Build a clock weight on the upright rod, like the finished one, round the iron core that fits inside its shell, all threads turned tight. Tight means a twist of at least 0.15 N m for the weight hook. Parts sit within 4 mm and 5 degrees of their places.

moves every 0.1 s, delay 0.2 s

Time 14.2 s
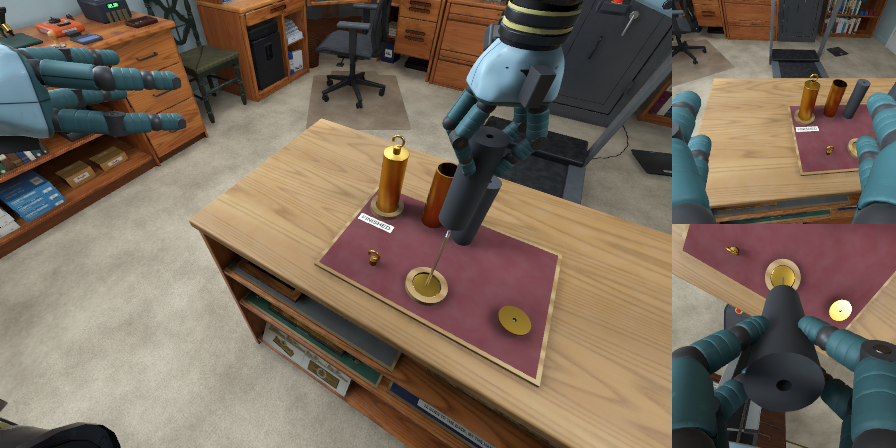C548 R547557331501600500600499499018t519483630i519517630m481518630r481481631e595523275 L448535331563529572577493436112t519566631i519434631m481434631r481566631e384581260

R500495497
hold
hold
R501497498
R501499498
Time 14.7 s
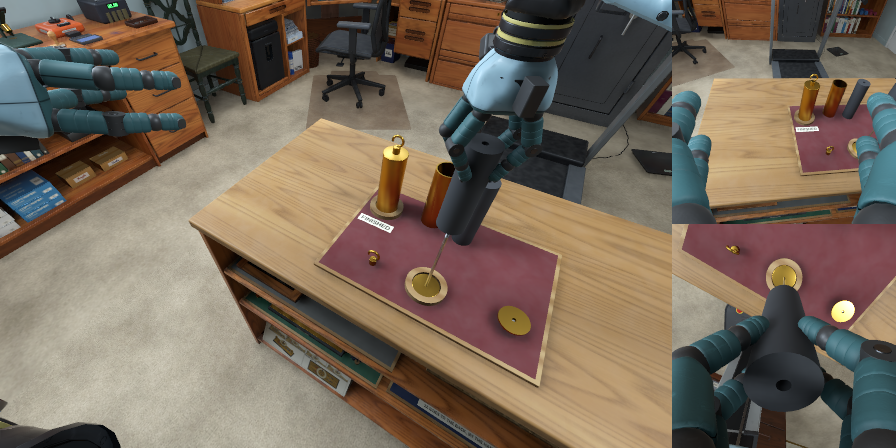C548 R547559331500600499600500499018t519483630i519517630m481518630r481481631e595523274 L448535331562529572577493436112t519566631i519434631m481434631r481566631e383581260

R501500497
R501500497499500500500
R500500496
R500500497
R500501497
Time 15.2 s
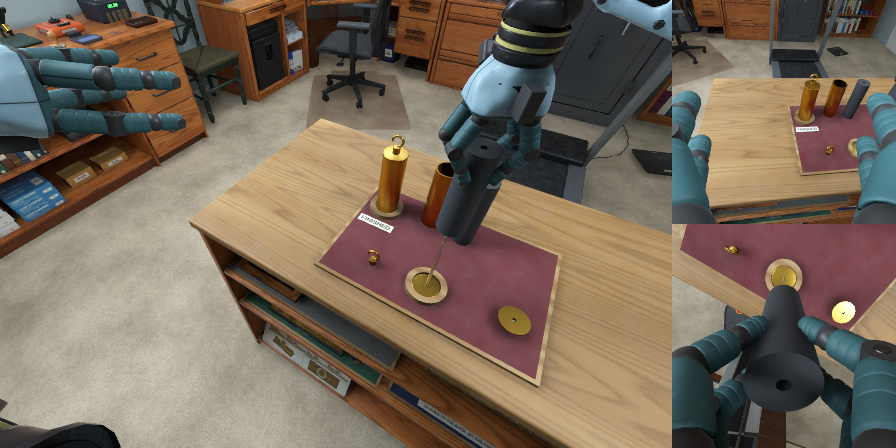C548 R547561331500600499600500499018t519483630i519517630m481518630r481481631e595524274 L448535331562529572577493436112t519566631i519434631m481434631r481566631e383581260

R501501498
R501501497
R500500497
hold
hold
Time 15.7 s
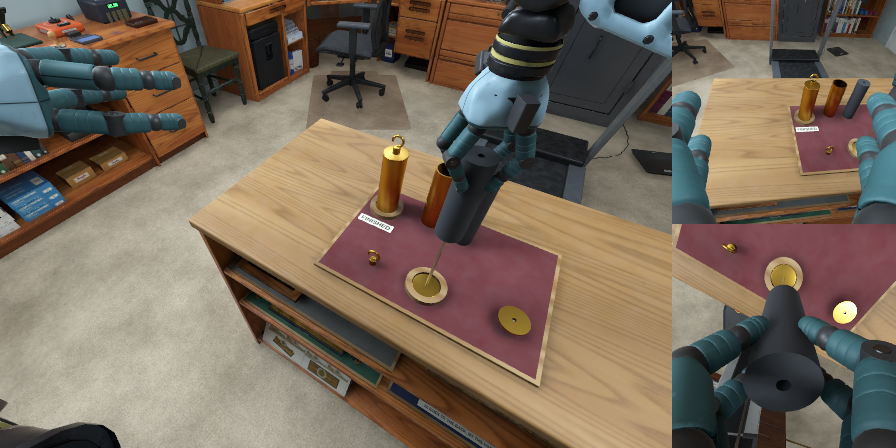C548 R547564331500600498600500499018t519483630i519517630m481518630r481481631e596525275 L448535331562529572577493436112t519566631i519434631m481434631r481566631e383581260

R500494498
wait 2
R501501498
R501508498
R501517498
R501523497e504508501
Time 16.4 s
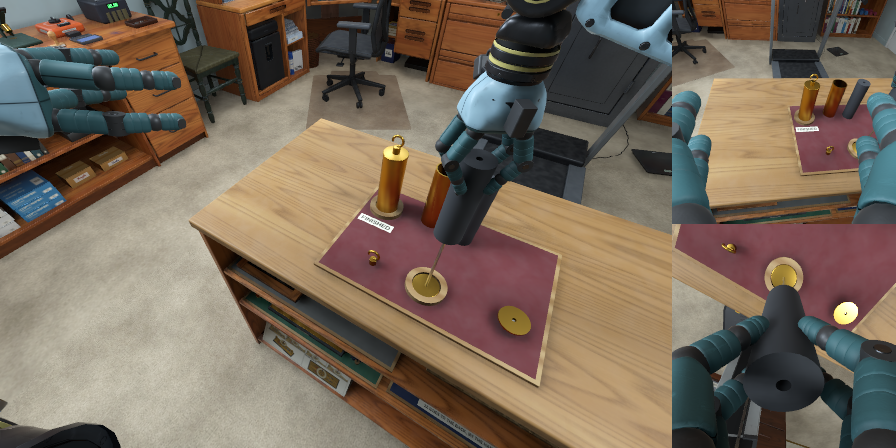C548 R547565331500600498600500499018t519483630i519517630m481518630r481481631e596526275 L448535331562529572577493436112t519566631i519434631m481434631r481566631e383581260

R500528497e505511501
R500532497e505514502
R500534498501500500500e505515502
R501535498e504514502
R501535498e503513502
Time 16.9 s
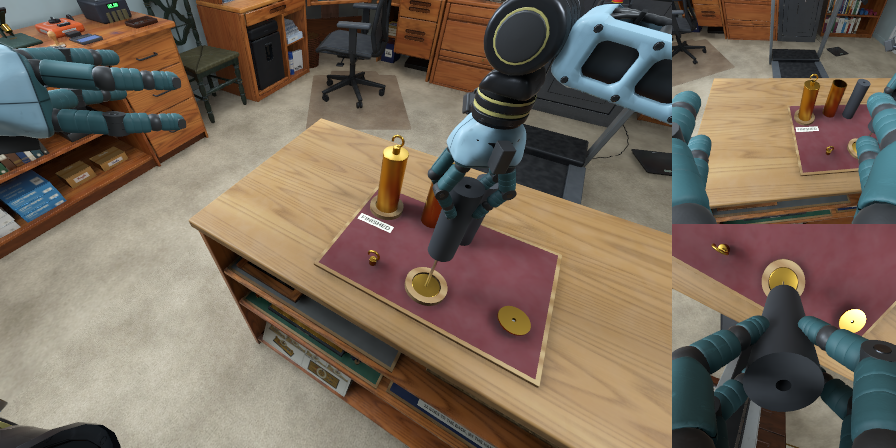C548 R547578331500600498600500499018t519483630i519517630m481518630r481481631e599531275 L448535331562529572577493436112t519566631i519434631m481434631r481566631e383581260

R500534498e502515503
R500532497e501513503
R500528497e500512503
R501522497e500509502
R500516498e500509502
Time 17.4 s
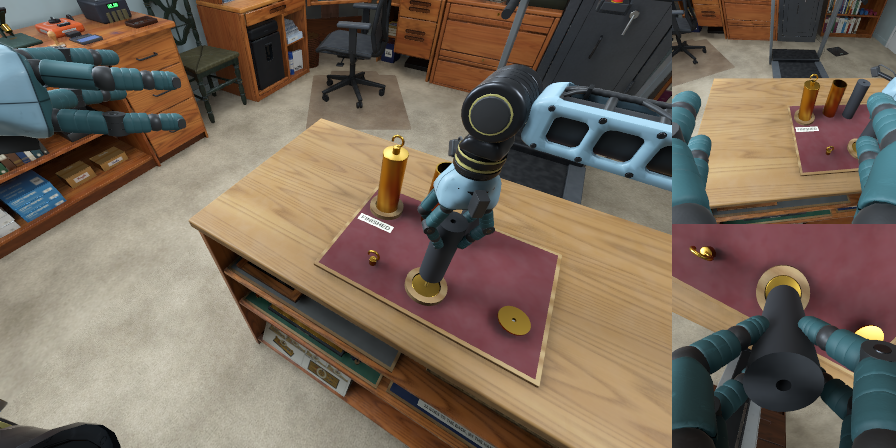C548 R547596331500600499600500499018t519483630i519517630m481518630r481481631e600538276 L448535331562529572577493436112t519566631i519434631m481434631r481566631e383582260

R500509498e499505502
R500503498e498502502
Re499501501
R500496498
hold
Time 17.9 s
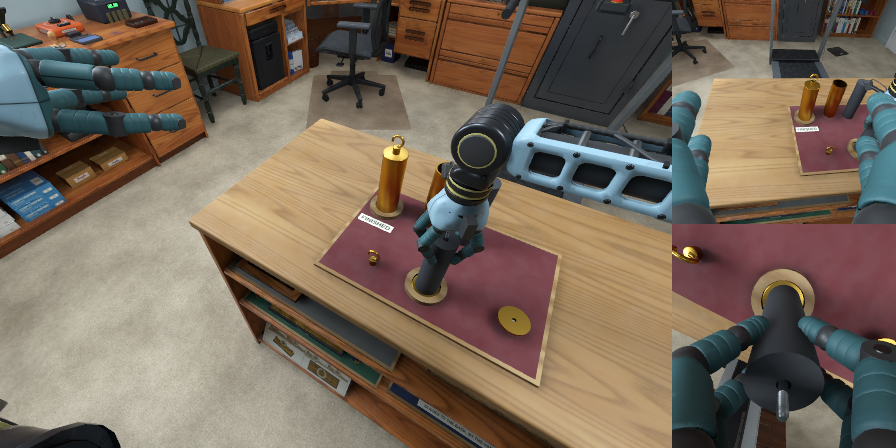C548 R547606331500600499600500499018t519483630i519517630m481518630r481481631e601542277 L448535331562529572577493436112t519566631i519434631m481434631r481566631e383582260

hold
R501500498t499516493i500474487m500474487r500527487
Rt500505498i500491497m500491497r500510497
Rt500499500i500501500m500501500r500499500
Rt500497500i500503500m500503500r500497500
Rt500495500i500504500m500505500r500495500
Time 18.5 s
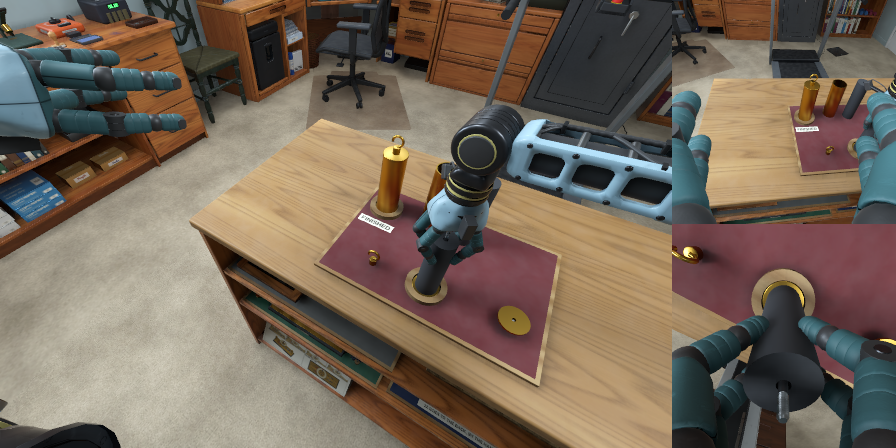C548 R547606331500600499600500499019t520482630i519518630m481519631r481481631e601542277 L448535331562529572577493436112t519566631i519434631m481434631r481566631e384582261

Rt499482501i500518500m500517500r500483500
R500495499501498500500t499476500i500525499m500523499r500476499
R500489499503496501500t499484501i500518500m500516500r500484500
R501481498505493502500t500494500i500508500r500493500
R501475498506491502500m500502500e508489491
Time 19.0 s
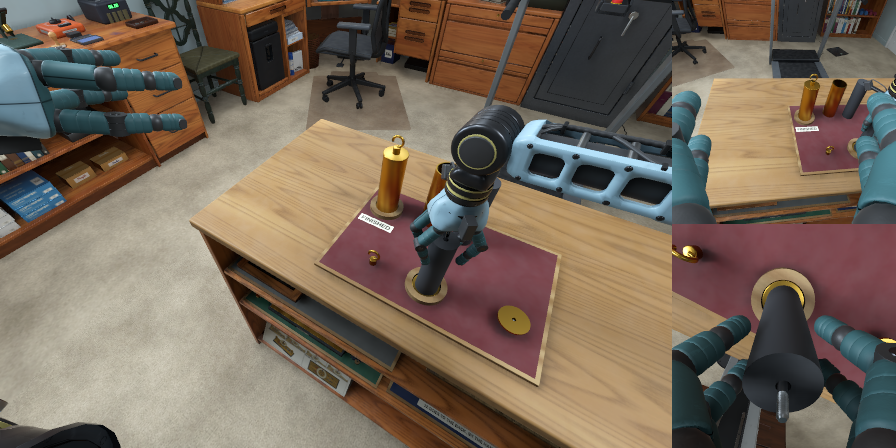C548 R547606331500600499600500499052t519465631i519534631m481534631r481465631e601542277 L448535331562529572577493436112t519566631i519434631m481434631r481566631e384582261

R502468499507488503500t500501500e508486490
R502463503509486503500i500499500
R505463511510483504500
R508468521511482504500
R512477536511482504500
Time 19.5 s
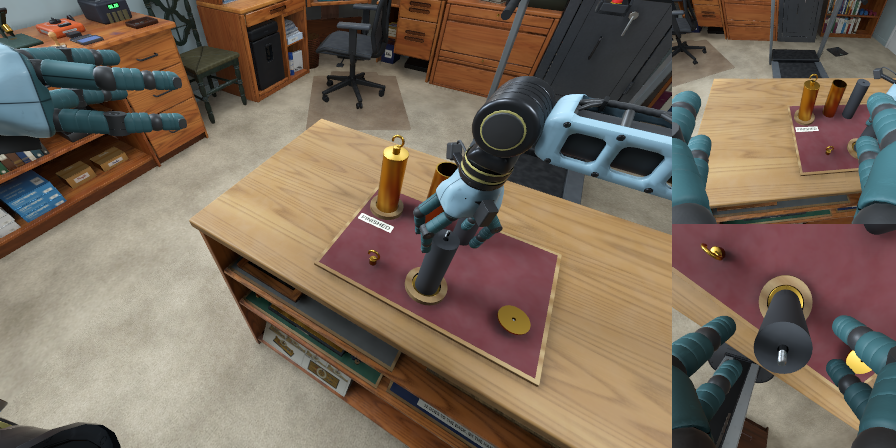C548 R548594332496600509599502514066t519459631i519542631m481541631r481458631e605537273 L448535331563529572577493436112t519566631i519434631m481434631r481566631e384582261

R515486548511483504500
R518494556510484504500
R519497559510484503500e484509515
R519499560511484503500e478509520
R518499559511485503500e473510521
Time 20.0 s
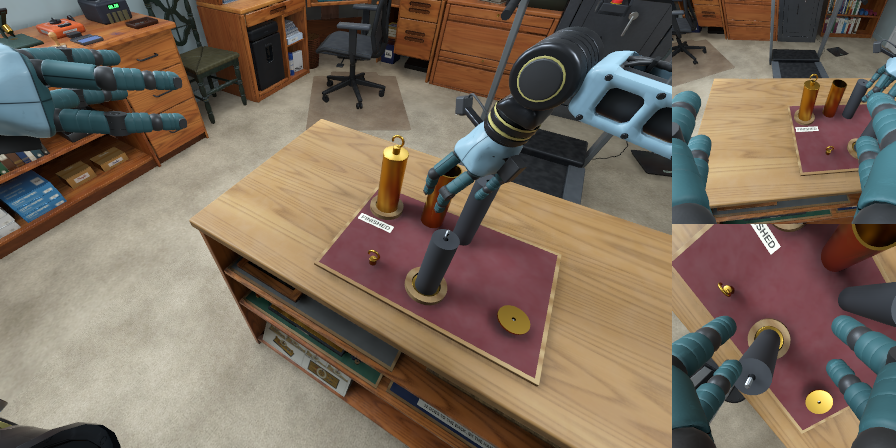C548 R552584349486596522591504541065t519459631i519541631m481541631r481458631e604538274 L448535331562529572577493436112t519566631i519434631m481434631r481566631e383581261

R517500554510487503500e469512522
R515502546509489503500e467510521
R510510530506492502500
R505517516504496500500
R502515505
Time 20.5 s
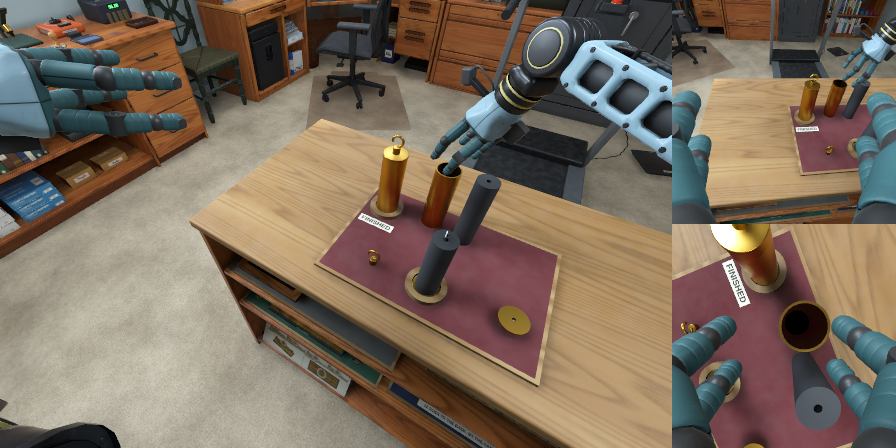C548 R560584374475592530579502561065t519459631i519541631m481541631r481458631e592543283 L448535331562529572577493437112t519566631i519434631m481434631r481566631e384582261

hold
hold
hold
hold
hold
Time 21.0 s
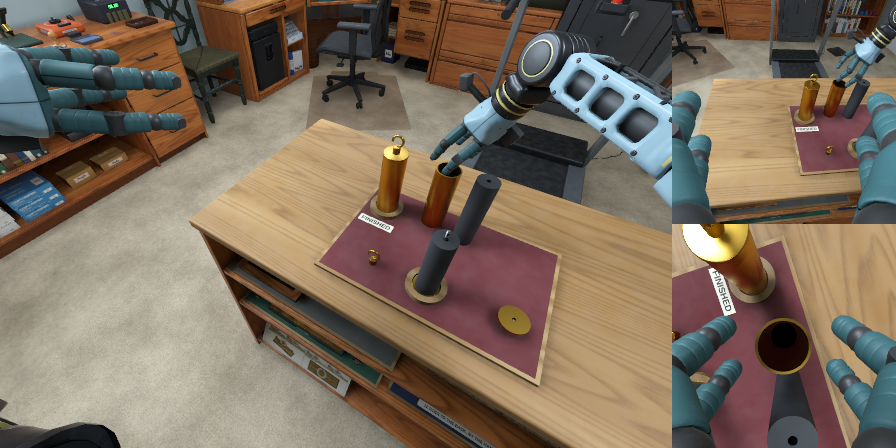C548 R561589379474591532577500564065t519459631i519541631m481541631r481458631e589545285 L448534331562529572577493436112t519566631i519434631m481434631r481566631e383581261

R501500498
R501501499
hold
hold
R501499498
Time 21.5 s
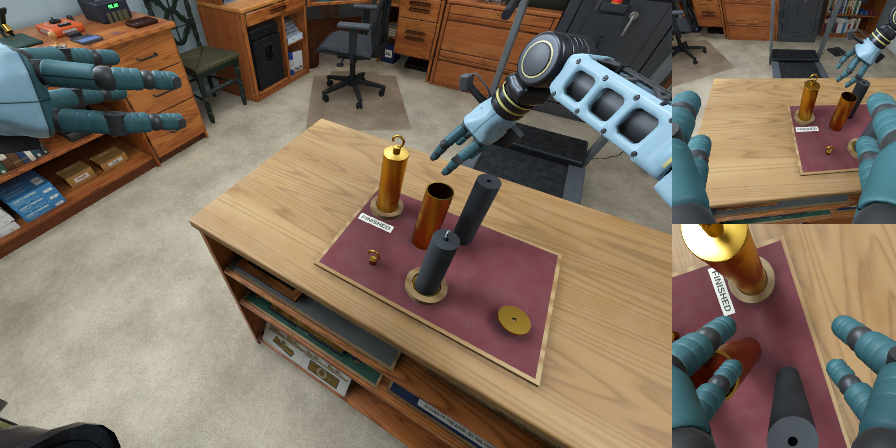C548 R561589379474591532577500563065t519459631i519541631m481541631r481458631e589545285 L448535331563529572577493436112t519566631i519434631m481434631r481566631e384581261

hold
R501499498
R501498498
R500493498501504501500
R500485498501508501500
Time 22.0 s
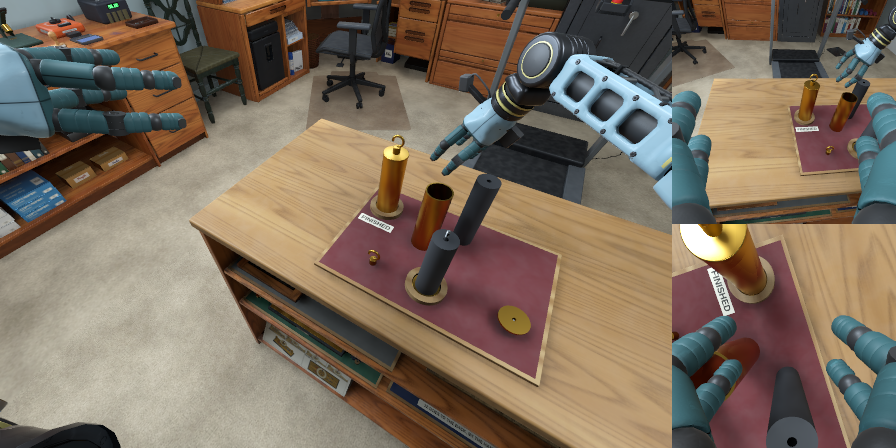C548 R561589379474591532577500563065t519459631i519541631m481541631r481458631e589545285 L448535331562529572577493436112t519566631i519434631m481434631r481566631e384581261

R500477498501512500500
R501471498501515500500
R500468497501517500500
R499467496501519501500
R497473493501521501500
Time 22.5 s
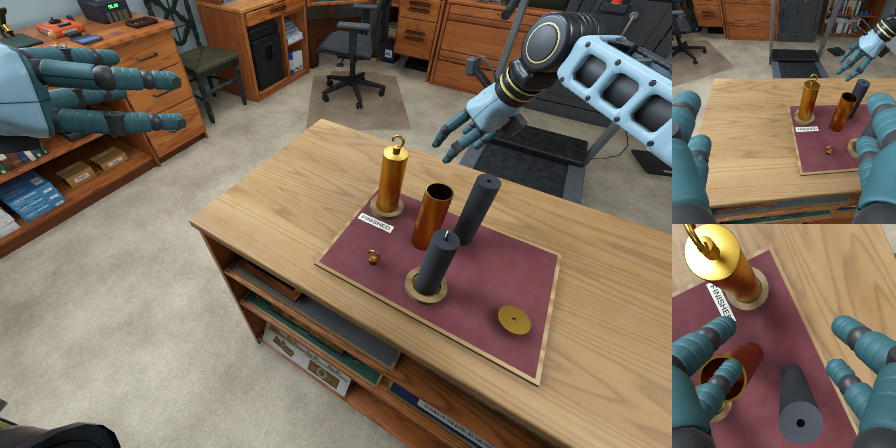C548 R561581379479590537586499551065t519459631i519541631m481541631r481458631e590542284 L448535331563529572577493436112t519566631i519434631m481434631r481566631e384581261

R495482490501522500500
R493495486501521500500e507487493
R492506483501521500500e508491494
R491515480500521501500
R490521478500521501500
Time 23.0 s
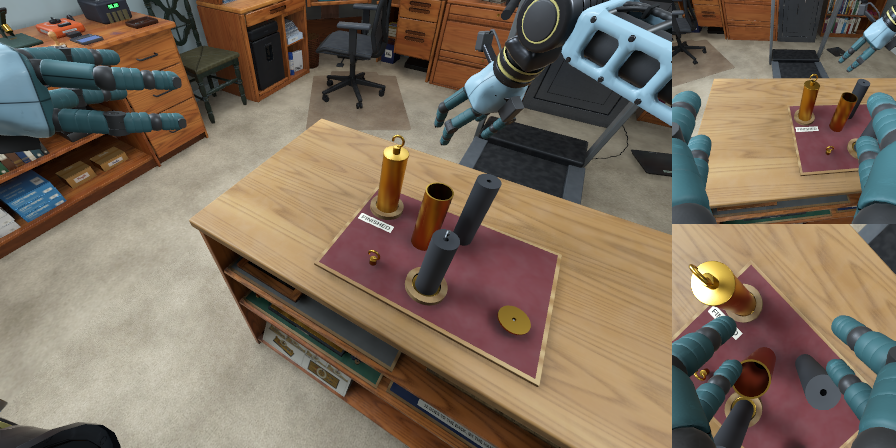C548 R559573375492590544598499521065t519459631i519541631m481541631r481458631e593535281 L448535331563529572577493436112t519566631i519434631m481434631r481566631e384581261

R489525477500521501500
R488526476501521501500
R489523478501519501500
R490520481501517500500
R493516485500514500500
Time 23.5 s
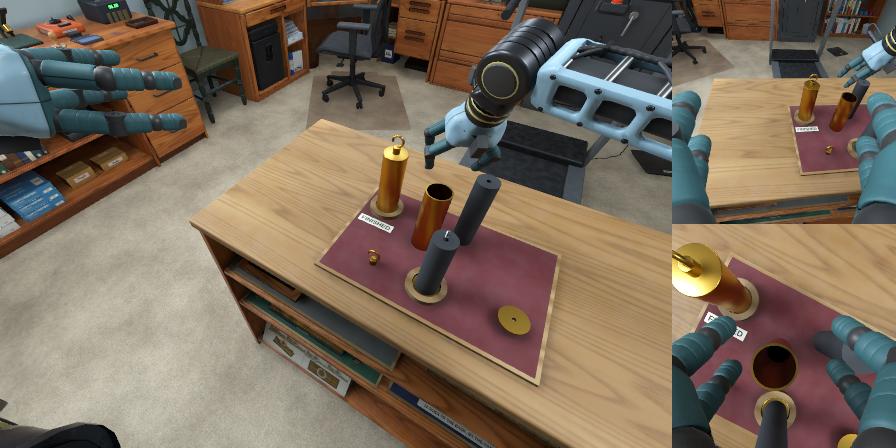C548 R555583366505589546599500489065t519459631i519541631m481541631r481458631e596535279 L448535331563529572577493436112t519566631i519434631m481434631r481566631e384582261

R495512488500511500500
R497507492
hold
hold
hold
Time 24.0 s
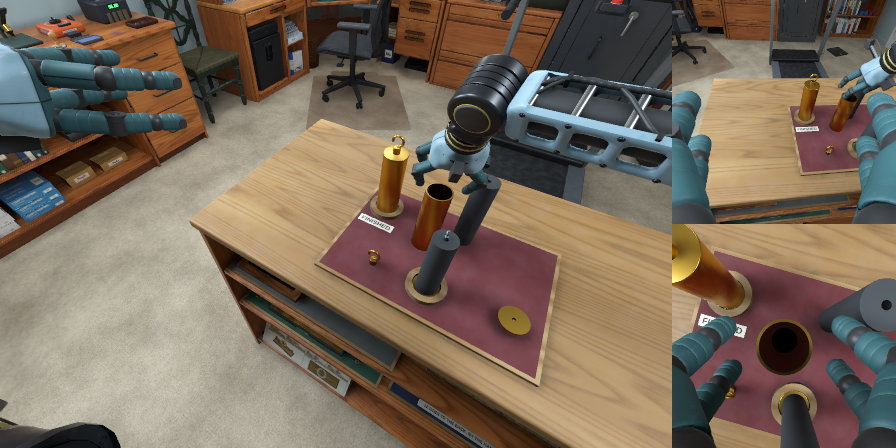C548 R552589361513589545596500471065t519459631i519541631m481541631r481458631e596535279 L448535331563529572577493436112t519566631i519434631m481434631r481566631e384582261

R501507499t500505500i500495500m500494500r500505500e498499501
R501515499499500501500
R501522499t500505500i500495500r500505500
R501526500t500505500i500495500m500495500r500505500
R501525499t500505500i500495500m500495500r500505500
R500522499t500505500i500495500m500495500r500505500
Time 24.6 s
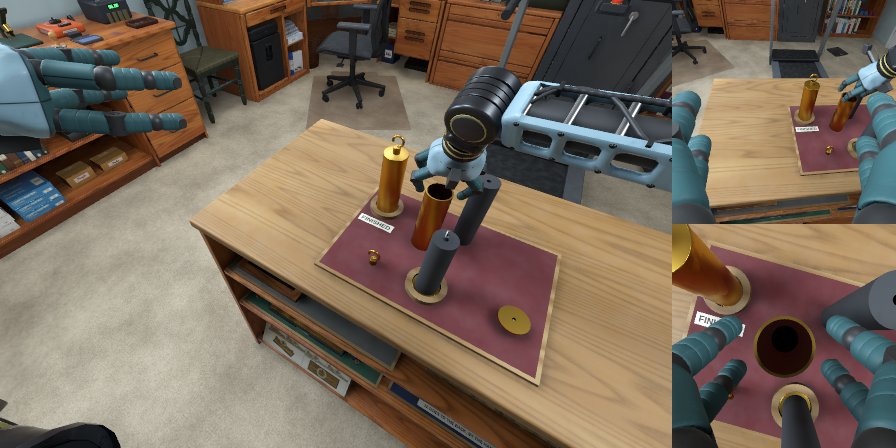C548 R552593361513589544596500471056t519464631i519537631m481537631r481463631e596536280 L448535331562529572577493436112t519566631i519434631m481434631r481566631e384581261

R500517498t500505500i500495500m500495500r500505500
R500512499t500505500i500495500m500495500r500505500
R501507499t500505500i500495500m500495500r500505500
Rt500502500i500495500m500501500r500505500
Ri500499500m500499500r500501500
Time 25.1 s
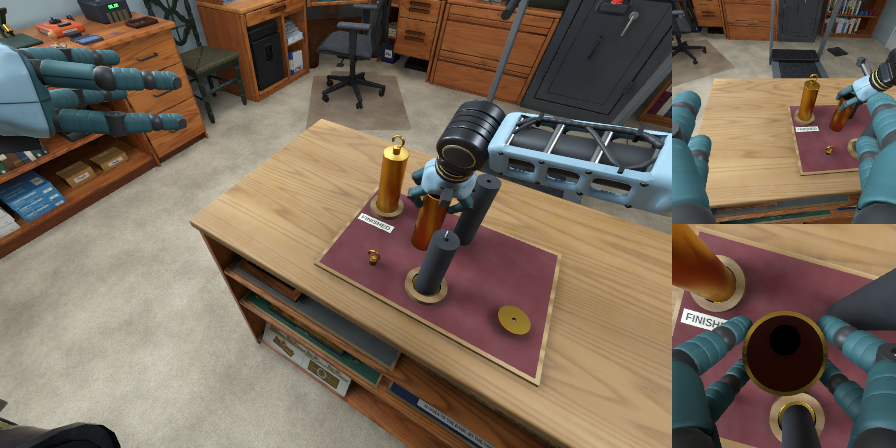C548 R552603361513589543596500471042t519471631i519530631m481530631r481469631e595540281 L448535331562529572577493436112t519566631i519434631m481434631r481566631e384581261

Rt500505499i500494499m500493499r500507499
Rt500508498i500488497m500486497r500512497
Rt500510497i500484496m500483496r500516496
Rr500515496
hold
hold
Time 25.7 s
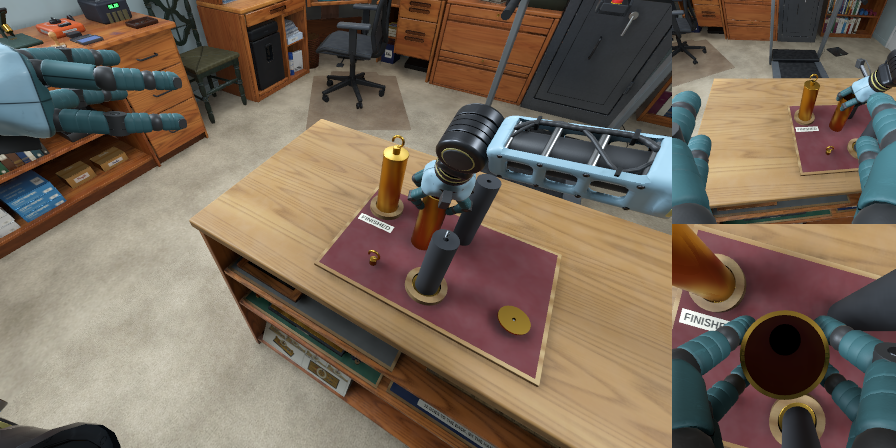C548 R552603361513589543596500471037t519474631i519528631m481528631r481473631e595541281 L448535331563529572577493436112t519566631i519434631m481434631r481566631e384581261

R501494499
R501487498
R501477499
R500468498e498485498
R500457498e497481497
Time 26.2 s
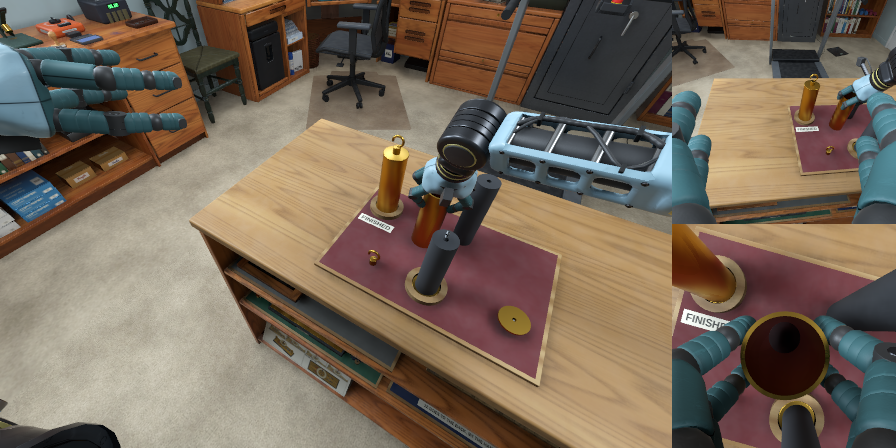C548 R552601361512589543596501471037t519474630i519528631m481528631r481473631e595540281 L448535331562529572577493436112t519566631i519434631m481434631r481566631e384581260

R500449498e497479496
R500442495e498478494
R500439490500498500500e499476492
R498440480500495500500
R497443470499492500500
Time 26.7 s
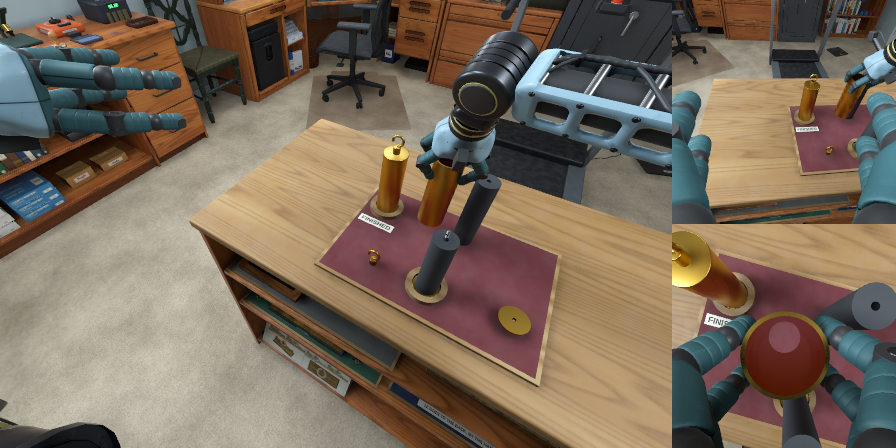C548 R551581360512589543596501471037t519474630i519528631m481528631r481473631e595532279 L448535331563529572577493436112t519566631i519434631m481434631r481566631e384581261

R495451458499489500500
R495458451498487500500
R495464447498487500500e519487475
R495470449498487500500e517489476
R495487458498489500500
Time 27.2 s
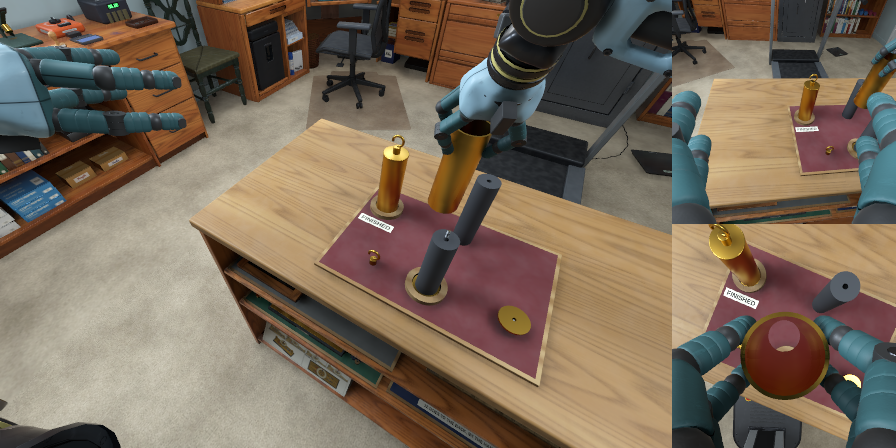C548 R549558345506590544599501486037t519474630i519528631m481528631r481473631e601524271 L448534331563529572577493436112t519566631i519434631m481434631r481566631e384581261

R496505469498492500500
R498517483
R500520492499498500500
R500514497
hold
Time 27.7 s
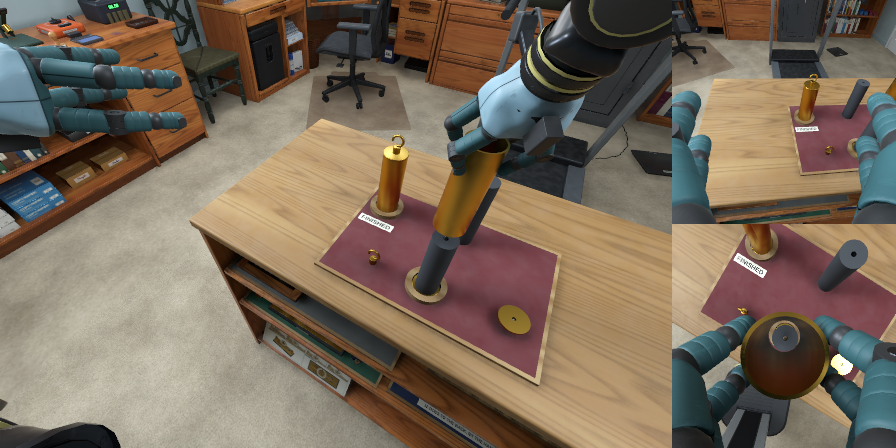C548 R547557331500590543600500499037t519474630i519527631m481528631r481473631e607522263 L448534331563529572577493436112t519566631i519434631m481434631r481566631e383581261

hold
hold
hold
R501499499
R501501499499500500500
R501503498
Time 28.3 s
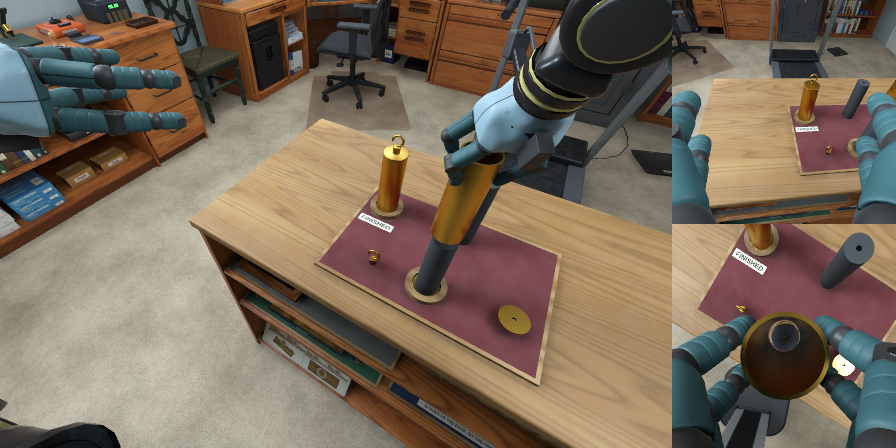C548 R547560331500590543600500499037t519474630i519527631m481528631r481473631e608524263 L448534331562529572577493436112t519566631i519434631m481434631r481566631e383581261

R501504498499500500500
R501505498499500500500
R501505499
R501505498
R500505498
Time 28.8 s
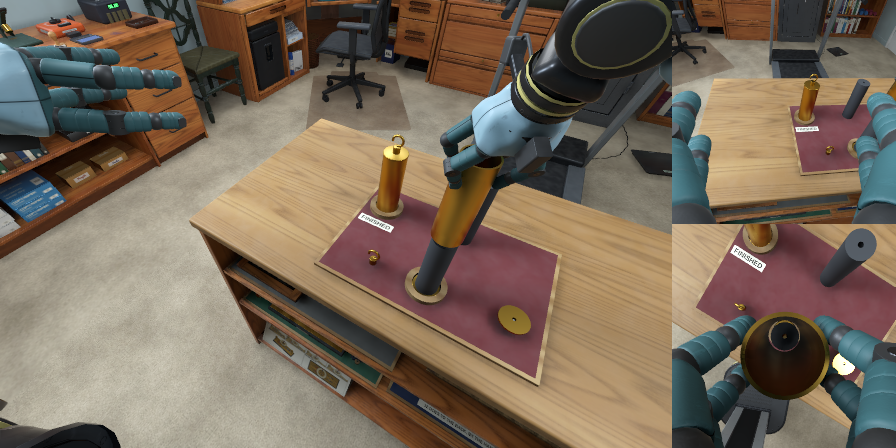C548 R547561331500591541600500499037t519474630i519527631m481528631r481473631e608524264 L448534331562529572577493436112t519566631i519434631m481434631r481566631e383581261

R500505498
R500505498
R501504499
R501503499
hold
